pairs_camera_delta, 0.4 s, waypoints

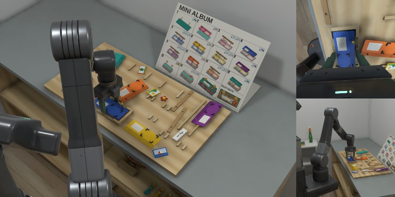R -148 23 1467, 0 68 73, 63 -57 53, 65. Camera 1145, 0 -68 -74

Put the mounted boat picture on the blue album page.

position x=+0 y=-2 z=-2 rotation rx=-0.1 ry=+0.1 rz=-0.1 grip=+9
